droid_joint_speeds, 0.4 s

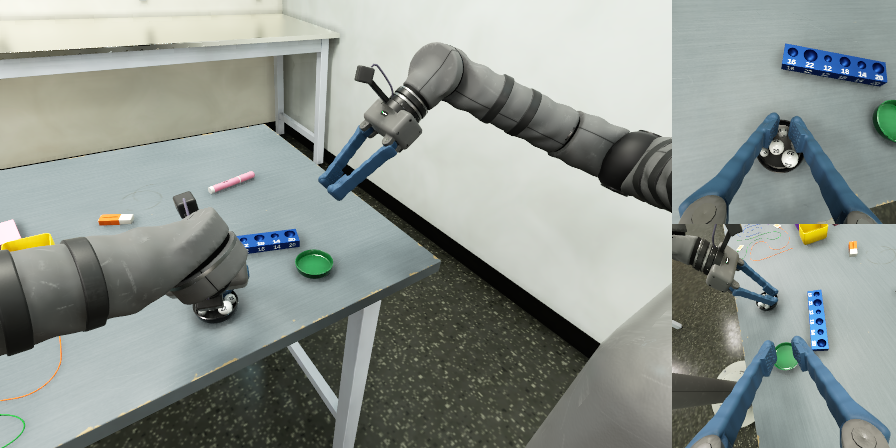R joints 61 46 -52 99 -103 85 -61, 560 -111 159, 8 72 -69, 99 -16 -6, 22. L joints 81 43 -103 120 -164 75 55, 559 110 27, 59 -18 -79, -29 -96 0, 14. Camera 94 215 487, 66 -48 -58, -55 -83 6

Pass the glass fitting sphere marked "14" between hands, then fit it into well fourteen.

[0.00, 0.00, 0.00, 0.00, 0.00, 0.00, 0.00, 0.82, -0.01, 0.01, 0.00, 0.00, -0.01, 0.00, 0.00, 0.93]
